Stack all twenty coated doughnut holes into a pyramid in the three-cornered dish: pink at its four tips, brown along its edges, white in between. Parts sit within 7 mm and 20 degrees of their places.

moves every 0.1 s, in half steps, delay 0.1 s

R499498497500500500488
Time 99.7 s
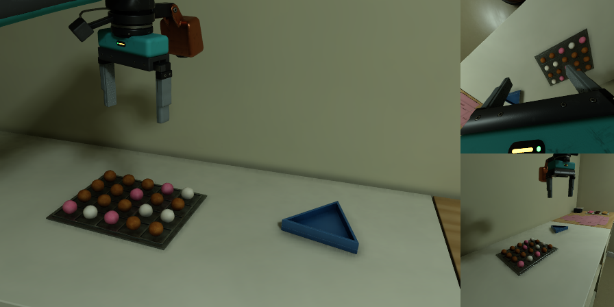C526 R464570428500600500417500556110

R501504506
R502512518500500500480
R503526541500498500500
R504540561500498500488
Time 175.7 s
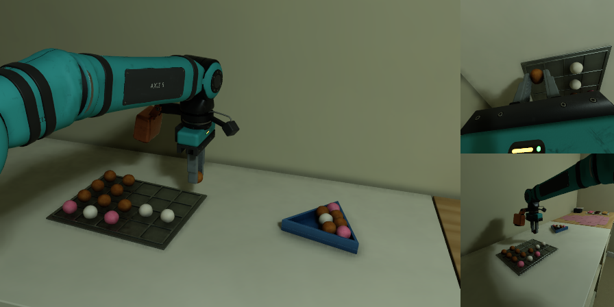C526 R492625474499600500473500404026

R638498439498480499500
R638498439499480497500
R638496439501482498500
R635498440501482498500
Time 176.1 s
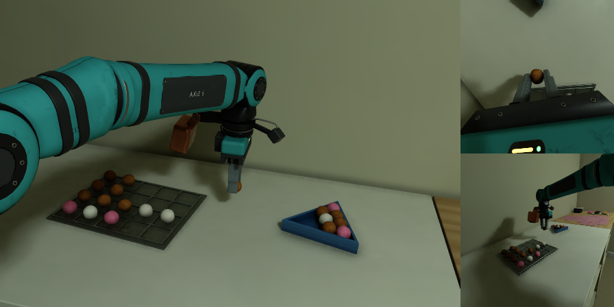C526 R514625466499600500484500401026

R635498440500482500500
R634498441498480499500
R626500443498480499500
R614502450499480497500
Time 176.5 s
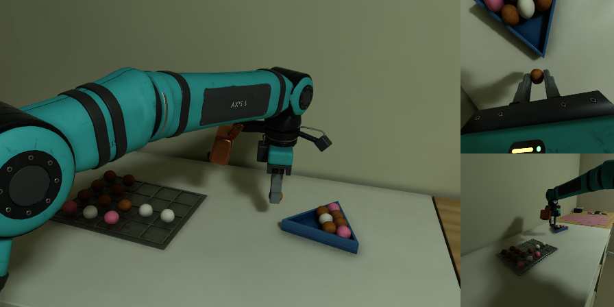C526 R535625457499600500494500400026

R590506460501484498500
R565508469501486498500
R538506483
hold
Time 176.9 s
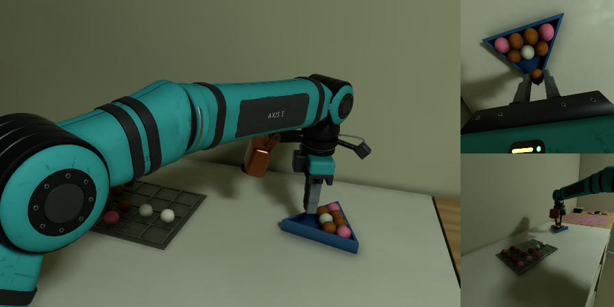C526 R550627451500600501503501400026

R505498496
R499498497498500499500
hold
hold
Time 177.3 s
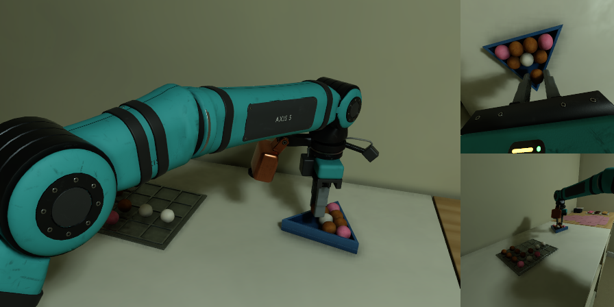C526 R551627450500600500504500400026

R497512501
R497526501
R497536501
R498536499
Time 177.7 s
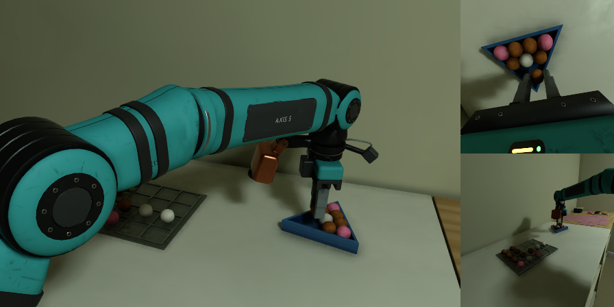C526 R551630450500600500504500400026

R498526499
R498518499500500500513
hold
hold
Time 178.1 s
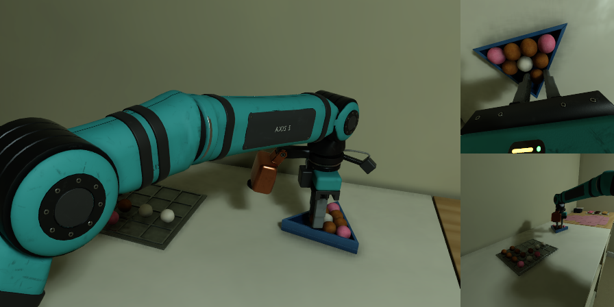C526 R551634450500600500504500400026

hold
hold
hold
R496494499
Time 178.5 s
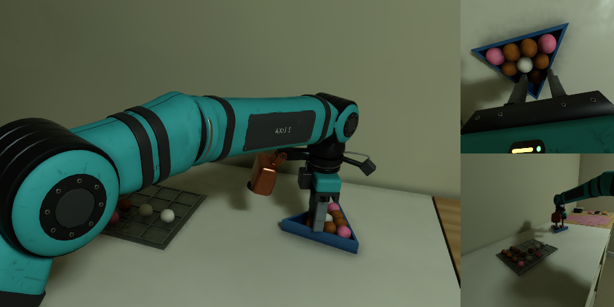C526 R551635450500600500504500400039

R493476500
R484458502
R458452505503502499500
R423460510504506498500
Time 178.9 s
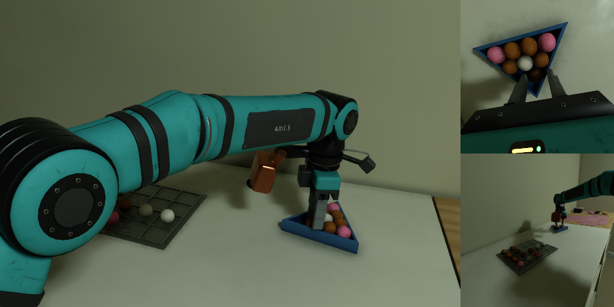C526 R550632450500600500504500400039

R388474516506512499500
R366484520507516497500
R356490520507518497500
R350494521507518497500
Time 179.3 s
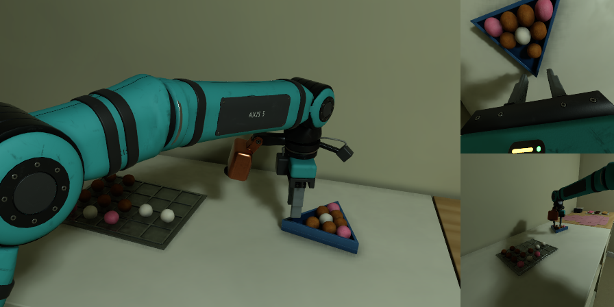C526 R534628453501600503498503400039

R348496520508518498500
R348498520508518498500
R350498521508520498500
R351496520508518498500
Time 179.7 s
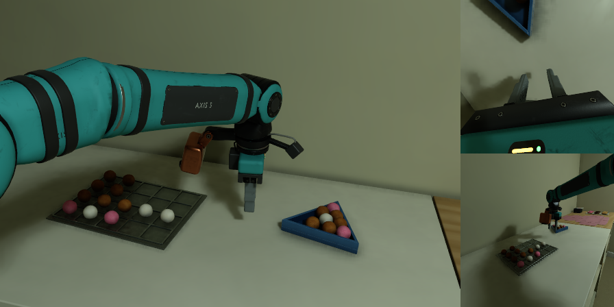C526 R511628456503600506488507401039

R351496520510518500500
R351496520510518500500
R351496520510518500500
R350498521510518500500
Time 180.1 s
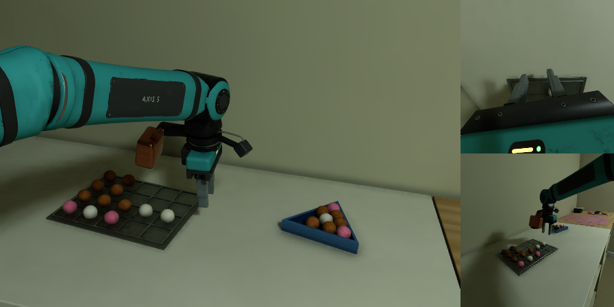C526 R488628459505599511478511403039

R350498521510518500500
R351498520510518500500
R362502518509518501500
R378506516509518501500
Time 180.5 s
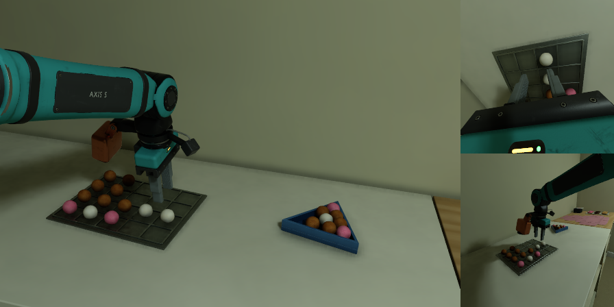C526 R465628462507599515469516406039

R404514512509516501500
R431518509507514500500
R459514503
hold
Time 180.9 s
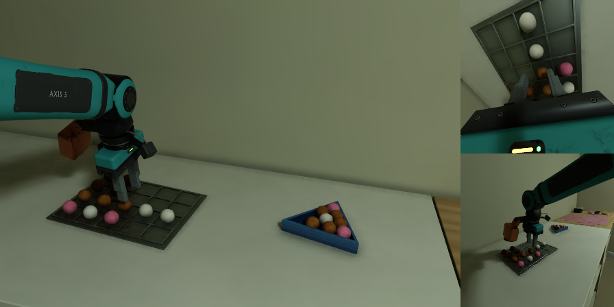C526 R450630464509598518461520410039

R494500498502502501500
R499498497
hold
hold
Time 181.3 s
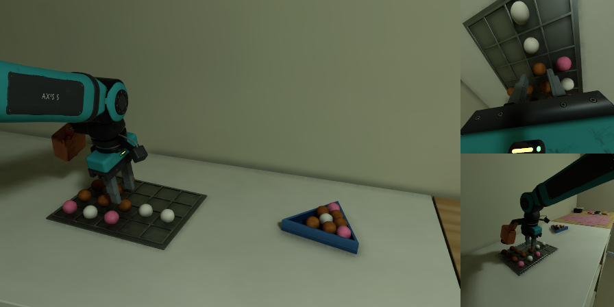C526 R448631464509598519459521411039

R523496499499500502516
R548496497497500501531
R580494496496500502500
R603494495493500503500
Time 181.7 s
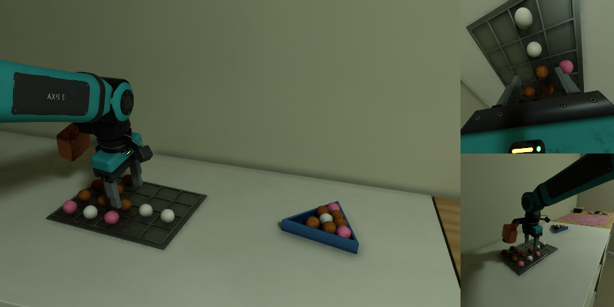C526 R454631464508598518459519411070

R623492494493498503500
R640492494492498504500
R650490493493500503500
R653490493493500503500
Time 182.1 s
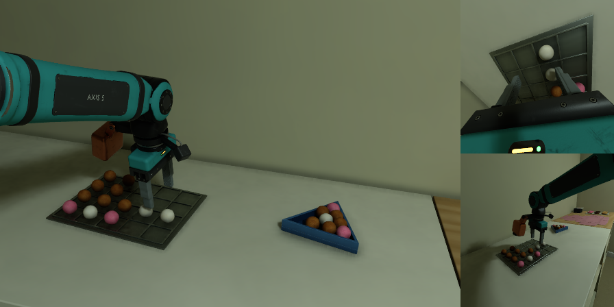C526 R471630464506599514460516410070

R653490493493500503500
R653492493492500502500
R653492493492500502500
R653492495492500502500
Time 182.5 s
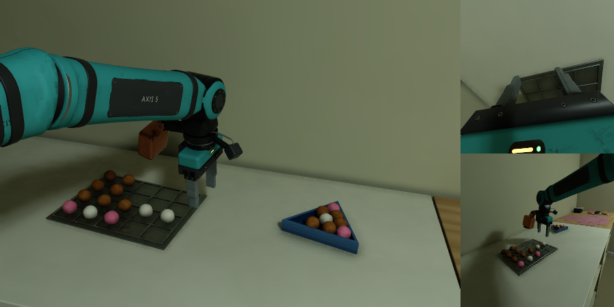C526 R497629464504599510459511409070

R653492495493500503500
R654492494493500503500
R653494493493500503500
R650494493492498502500
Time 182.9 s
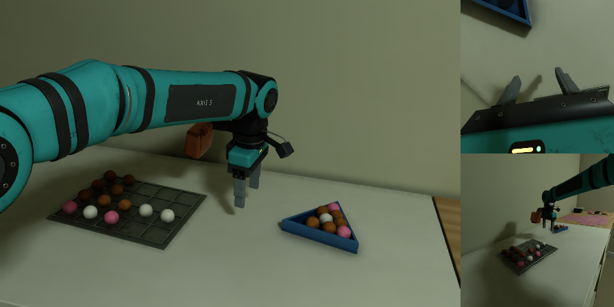C526 R521628463502600506459506409070

R640496494492498502500
R627496495492500502500
R601498494493500503500
R575502496494500501500
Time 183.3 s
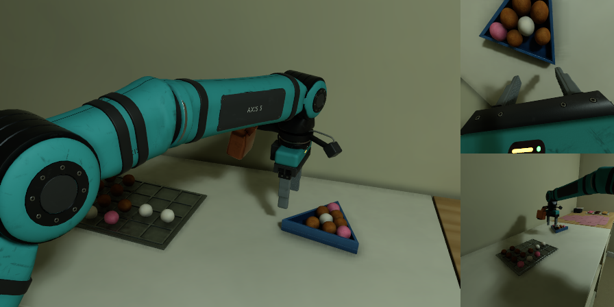C526 R542628463500600502460502408070

R544516496
R521528497
R506536499
R500536500500500500500
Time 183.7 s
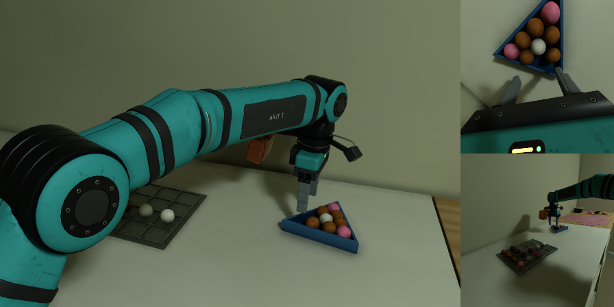C526 R548631463500600500460500408070

R498528499
R498522499
hold
R502504497
